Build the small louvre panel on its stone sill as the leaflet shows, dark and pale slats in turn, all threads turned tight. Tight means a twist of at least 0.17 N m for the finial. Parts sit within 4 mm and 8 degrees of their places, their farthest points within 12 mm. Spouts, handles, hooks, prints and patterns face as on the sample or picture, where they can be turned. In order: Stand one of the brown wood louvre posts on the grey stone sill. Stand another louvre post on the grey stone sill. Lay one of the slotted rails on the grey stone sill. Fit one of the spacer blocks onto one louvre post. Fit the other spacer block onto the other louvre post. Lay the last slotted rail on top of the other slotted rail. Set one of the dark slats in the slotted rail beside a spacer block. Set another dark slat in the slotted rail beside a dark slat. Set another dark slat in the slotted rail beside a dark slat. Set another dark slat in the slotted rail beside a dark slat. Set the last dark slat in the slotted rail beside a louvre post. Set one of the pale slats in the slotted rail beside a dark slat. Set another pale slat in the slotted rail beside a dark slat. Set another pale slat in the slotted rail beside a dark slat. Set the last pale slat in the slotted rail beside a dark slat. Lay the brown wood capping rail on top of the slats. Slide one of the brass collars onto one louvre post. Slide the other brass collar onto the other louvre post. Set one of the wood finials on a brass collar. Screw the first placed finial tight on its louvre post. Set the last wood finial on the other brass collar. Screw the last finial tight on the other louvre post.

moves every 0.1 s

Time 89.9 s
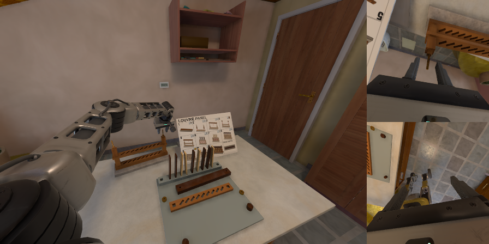C525 R585547247500600500578500437110e614516185 L464599423477586545410500456041e441536336 E539525

L504467494499497498500
L508481488498494497500
L514493480498490495500
L519499473497486493506
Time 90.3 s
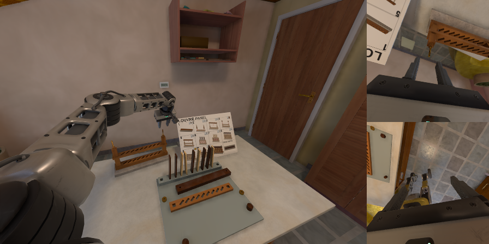C525 R585547247500600500578500437110e614516185 L468587417478588542414503449041e439531336 E539525

L522503469497484492500
L523505469497483492500
L523507468496483491500
L523508468496484491500
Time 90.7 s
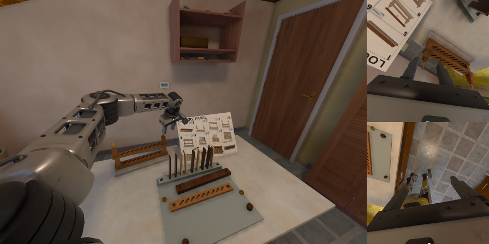C525 R585548247500600500578500437110e614516185 L477589404480593532430509429047e438531335 E539525

L523508468496484492500
L524507468496483492500
L524507468496483491500
L524508468496484491500e500500500
